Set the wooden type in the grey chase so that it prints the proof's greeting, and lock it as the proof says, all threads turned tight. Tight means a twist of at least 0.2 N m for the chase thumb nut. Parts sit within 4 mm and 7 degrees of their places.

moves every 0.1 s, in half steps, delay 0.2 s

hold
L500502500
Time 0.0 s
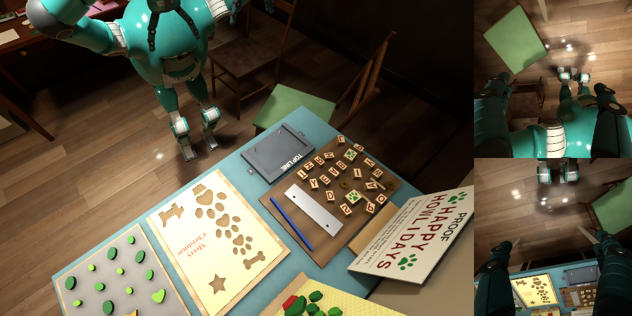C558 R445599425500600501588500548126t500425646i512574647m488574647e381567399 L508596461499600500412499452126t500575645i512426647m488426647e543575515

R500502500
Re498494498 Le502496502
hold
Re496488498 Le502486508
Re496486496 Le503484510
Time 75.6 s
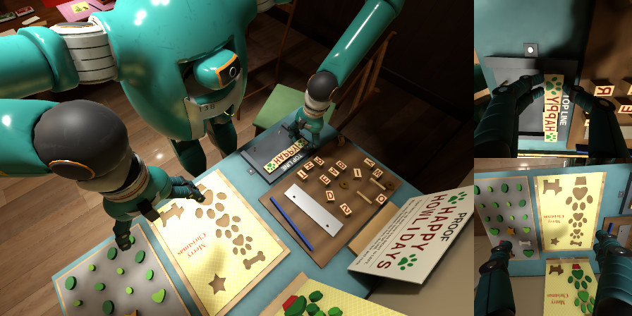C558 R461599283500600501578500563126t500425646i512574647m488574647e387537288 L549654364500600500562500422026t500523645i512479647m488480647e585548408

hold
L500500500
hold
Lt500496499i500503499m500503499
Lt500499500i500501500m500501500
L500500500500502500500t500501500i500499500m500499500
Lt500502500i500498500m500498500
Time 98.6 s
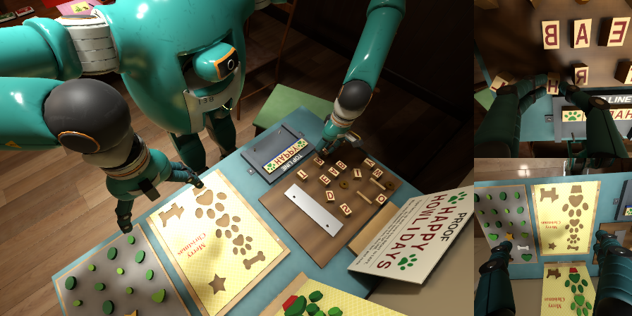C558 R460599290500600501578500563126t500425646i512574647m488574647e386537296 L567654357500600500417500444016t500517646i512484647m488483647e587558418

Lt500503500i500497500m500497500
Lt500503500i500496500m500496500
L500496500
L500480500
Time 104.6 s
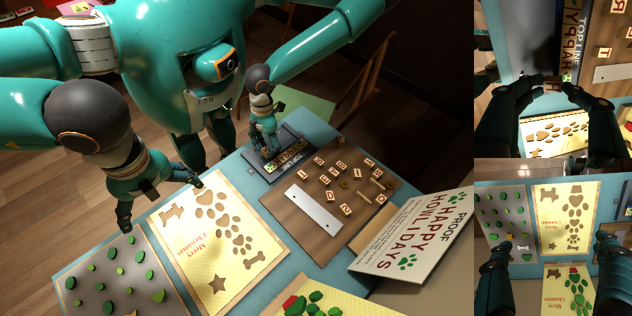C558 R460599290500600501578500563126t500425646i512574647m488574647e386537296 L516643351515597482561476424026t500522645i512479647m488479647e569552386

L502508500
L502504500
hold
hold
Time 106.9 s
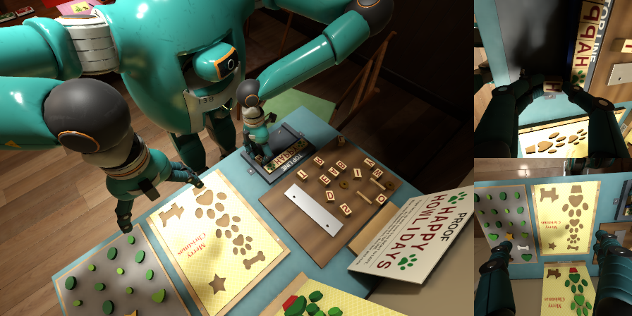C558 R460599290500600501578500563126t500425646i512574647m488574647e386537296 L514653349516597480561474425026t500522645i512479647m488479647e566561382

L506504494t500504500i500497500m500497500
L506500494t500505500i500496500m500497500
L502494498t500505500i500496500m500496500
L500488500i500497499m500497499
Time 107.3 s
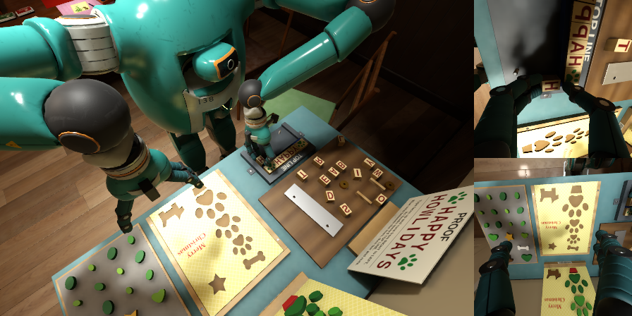C558 R460599290500600500578500563126t500425646i512574647m488574647e386537296 L515652348516597480561474425034t500525646i512474647m488474647e566559382

L500482500
L500476500t500501500i500500499m500500499
L500470502i500501500m500501500
L500472502
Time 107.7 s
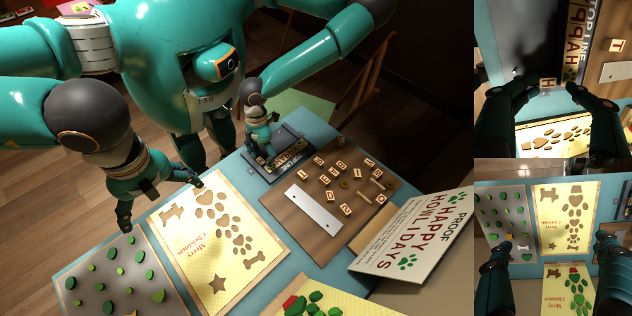C558 R460599290500600501578500563126t500425646i512574647m488574647e386537296 L515649347517597480561474425041t500529646i512471646m488471647e567557383

L500482500
hold
hold
hold
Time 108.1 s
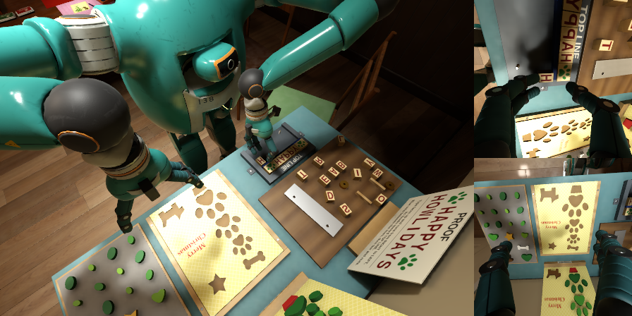C558 R460599290500600500578500563126t500425646i512574647m488574647e386537296 L515644348516597480561474425040t500529646i512472646m488472647e567554384

B503498500
B511492500
B519486500
B521485500
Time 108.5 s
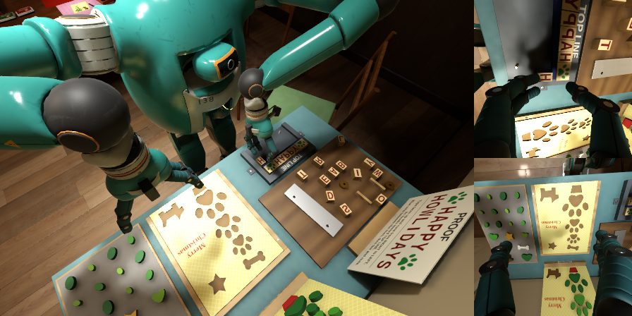C558 R460598289500600500578500563126t500425646i512574647m488574647e386537294 L515644346517596479561474425040t500529646i512472646m488472647e567554381

B513490500
hold
hold
hold
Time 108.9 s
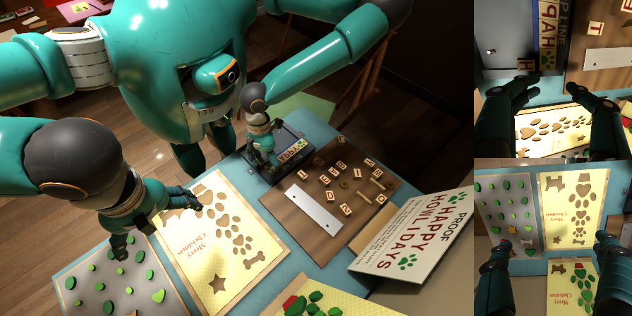C558 R461600279500600501578500563126t500425646i512574647m488574647e386537286 L516645336516597481561475425040t500529646i512472646m488472647e567554374

hold
hold
hold
hold
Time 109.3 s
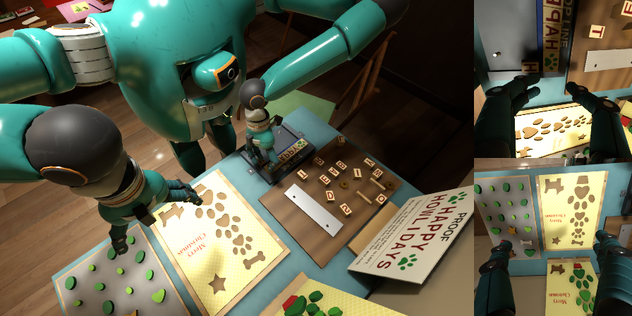C558 R460599281500600501578500563126t500425646i512574647m488574647e386537287 L516645338516597480561474425040t500529646i512472646m488472647e567554375

hold
hold
L512492495
L530484490502500502500
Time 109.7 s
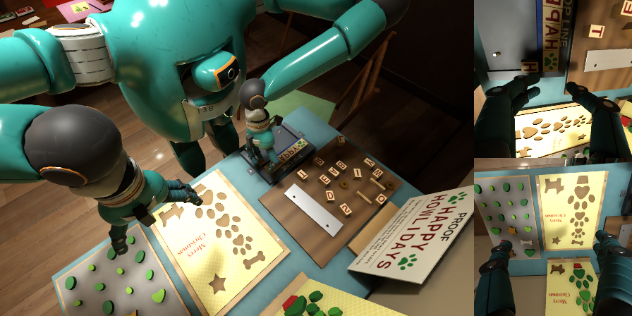C558 R460599281500600500578500563126t500425646i512574647m488574647e386537287 L516644338516597480561474425040t500529646i512472646m488472647e567554374

L559484483504500504500
L585490476506498504500
L606494468508498506500
L618496466508498506500e535494556
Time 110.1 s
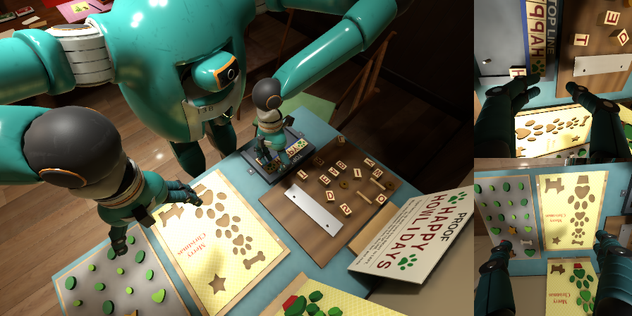C558 R460599281500600500578500563126t500425646i512574647m488574647e386537287 L527641335514597483562477425040t500529646i512472646m488472647e574551383

L622500464508498506500e526500547
L622502464508498508500e520510533
L624506463508500508500
L624508463508500506500
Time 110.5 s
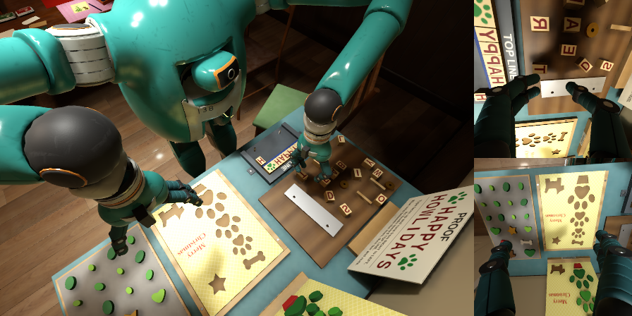C558 R460599281500600500578500563126t500425646i512574647m488574647e386536287 L550641328510599489564485425040t500529646i512472646m488472647e579551391

L624508463506498506500
L622510464506498506500
L614512466506500504500
L604512468506500504500
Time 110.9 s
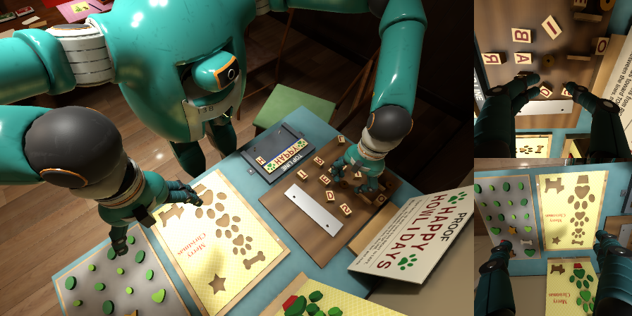C558 R460599281500600500578500563126t500425646i512574647m488574647e386537287 L577642321504600495566494425040t500529646i512472646m488472647e581557393

L585510476506498504500
L561512483504498502500
L536512490
L514514497
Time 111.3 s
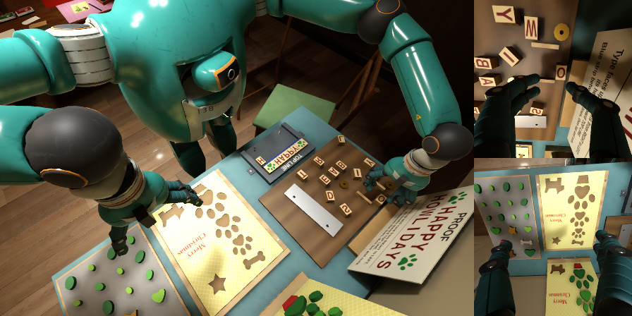C558 R460599281500600500578500563126t500425646i512574647m488574647e386537287 L597645315499600500566500425040t500529646i512472646m488472647e577567385

L504510500500500498500
hold
hold
hold
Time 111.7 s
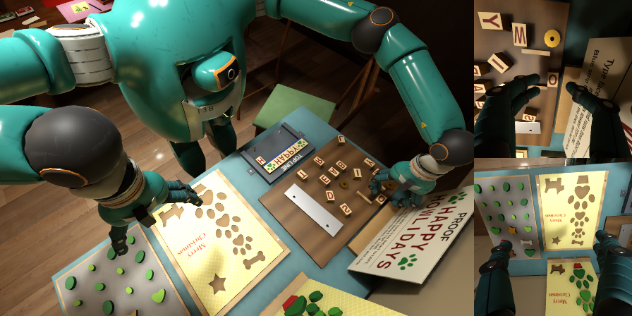C558 R460599281500600500578500563126t500425646i512574647m488574647e386537287 L600647314500600500566500425040t500529646i512472646m488472647e574571381

L500500500
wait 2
L498504502t500495500i500504500m500505500
L496506502
L498510502t500495500i500504500m500505500
L500514500t500499500i500501500m500501500
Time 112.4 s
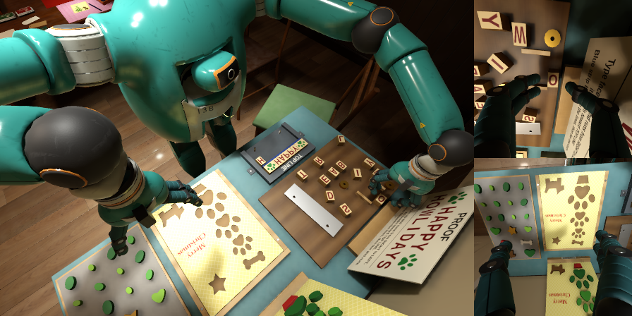C558 R460599281500600501578500563126t500425646i512574647m488574647e386537286 L600648314500600500566500425034t500526646i512475646m488475647e574571381

L500518500t500496499i500502500m500503499
L498520500t500498500i500503500m500502500
L500516500500498500500t500497499i500501500m500502500
L500510500t500498500i500502500m500502500
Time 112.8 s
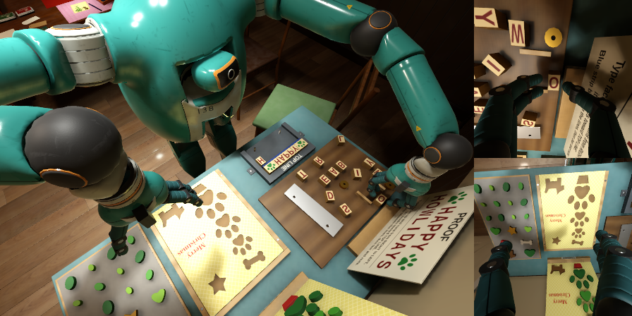C558 R460599281500600501578500563126t500425646i512574647m488574647e386537286 L600652314500600500566500425027t500522645i512477646m488478646e574573381

L502506500t500496500i500504500m500504500
L502504498500502500500m500504500
Lt500496500i500504500m500504500
Lt500496500i500504500m500504500
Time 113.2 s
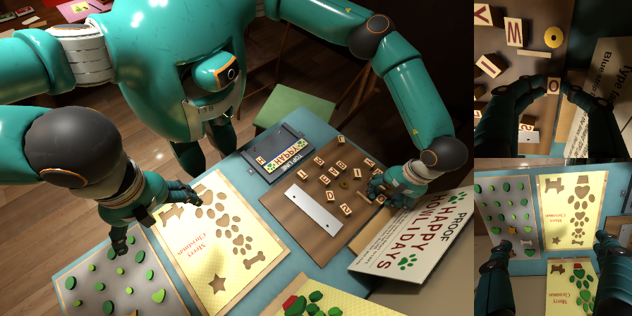C558 R460599281500600500578500563126t500425646i512574647m488574647e386537287 L600653314500600500567500425021t500519645i512480646m488481646e573574380

Lt500496500i500504500m500504500
Lt500499500i500500501m500501500
Lt500496498i500502499m500503499
Lt500495497i500503498m500504498
L500498500t500494498i500505498m500505498
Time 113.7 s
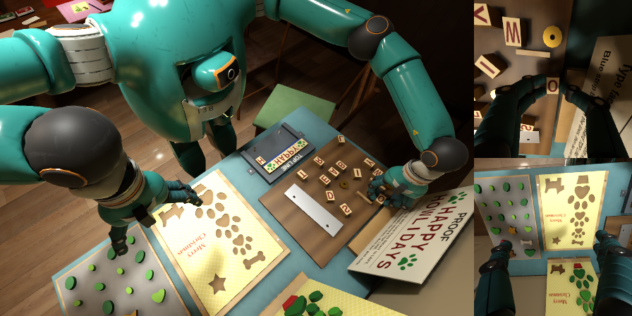C558 R460599281500600500578500563126t500425646i512574647m488574647e386537287 L600653314500600500566500425018t500517646i512482647m488483647e573574380

L500488500
L500476500
L500464500
L500460500
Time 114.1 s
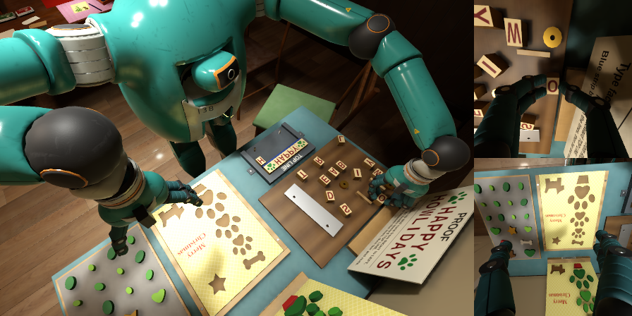C558 R460599281500600501578500563126t500425646i512574647m488574647e386537286 L600651314500600500566500425016t500516645i512483646m488484646e574573381

L500472500500508500500
R500500500 L496488502500522500500
L492496506500544500500
L491498511500566500500
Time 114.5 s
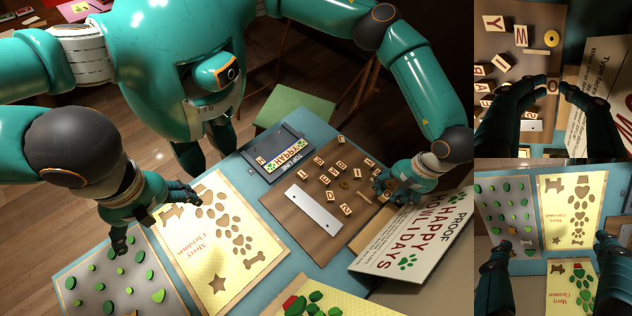C558 R460599281500600500578500563126t500425646i512574647m488574647e386536287 L600645314500600500563500422016t500516645i512483646m488484646e575569382

L487500513500582500500
L485502515500592502500
L485504515500596502500
L485506515500596500500
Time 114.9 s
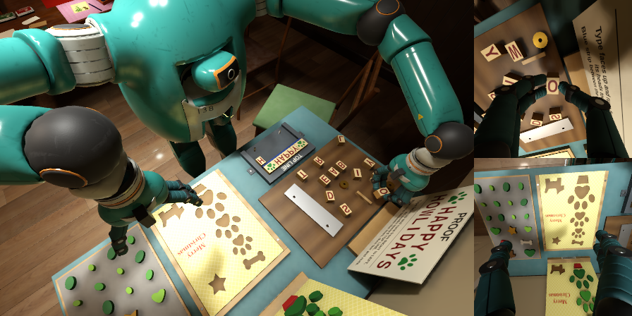C558 R460599281500600501578500563126t500425646i512574647m488574647e386537287 L597645317500600500506500400016t500516645i512483646m488484646e578568386

L485506513500594500500
L487506513500590500500e509494514
L489506511500566500500
L492506506500544500500
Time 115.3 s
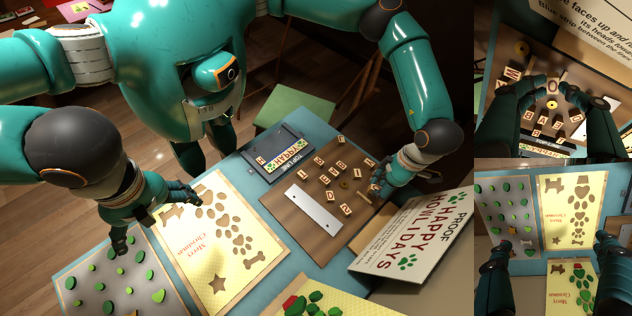C558 R460599281500600501578500563126t500425646i512574647m488574647e386537286 L594646320500600500440500420016t500516645i512483646m488484646e580567390

L498512502500520502500
L498520502500506502500
L498522500
L500520500
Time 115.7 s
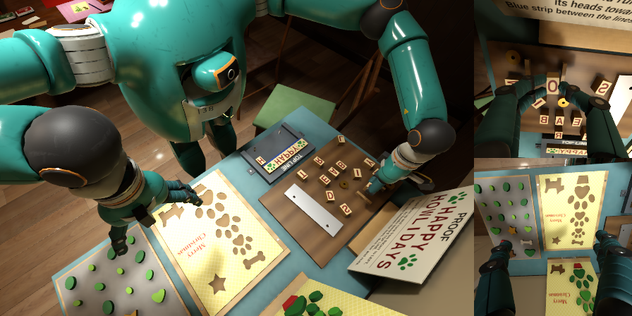C558 R460599281500600500578500563126t500425646i512574647m488574647e386537286 L593649321500600500425500434016t500516645i512483646m488484646e580569391

L500518500
L500514500
L500508500
L500504500
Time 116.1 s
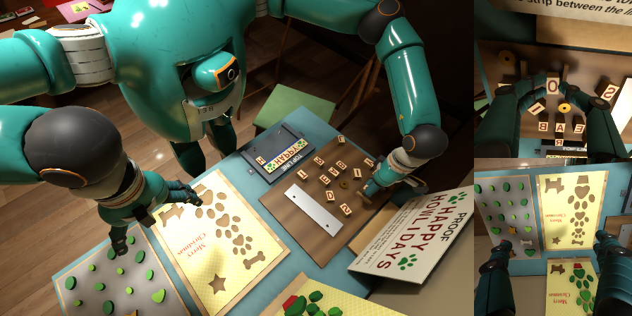C558 R460599281500600500578500563126t500425646i512574647m488574647e386537286 L593652321500600500425500433016t500516645i512483646m488484646e580570390

hold
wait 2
Lt500497499i500502499m500502499
L500500500500502500500t500499500i500501500m500501500
Lt500502500i500498500m500498500
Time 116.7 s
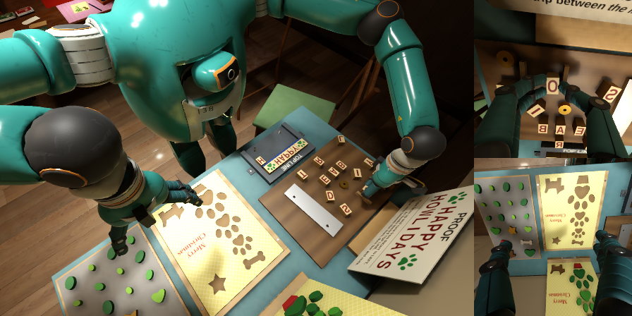C558 R460599281500600501578500563126t500425646i512574647m488574647e386537286 L593653321500600500425500433016t500516645i512483646m488483646e580571390

Lt500503500i500497500m500497500
L500498500t500503500i500497500m500497500
L500494500t500503500
L500480500
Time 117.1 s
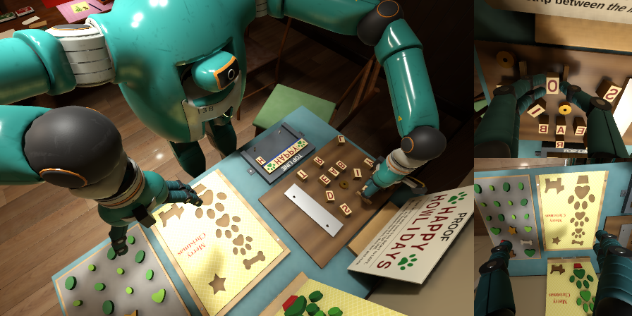C558 R460599281500600501578500563126t500425646i512574647m488574647e386537286 L593653321500600500425500434021t500519646i512481646m488481646e580571390

L500470500500498500500t500504500i500497500m500496500
L500476500500490498500t500508500i500493500m500492500
L502490500500478500500
L502496500500456500500t500505500i500495500
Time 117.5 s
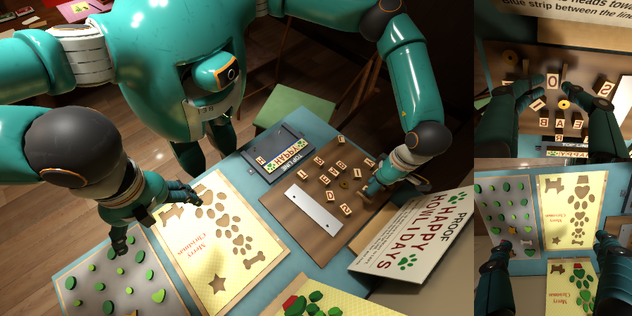C558 R460599281500600500578500563126t500425646i512574647m488574647e386537286 L593649321500600500426500433028t500523646i512478646m488478647e580569391

L500496500500434500500
L500494500500418500500
L500494500500408500500
L500492500500404500500
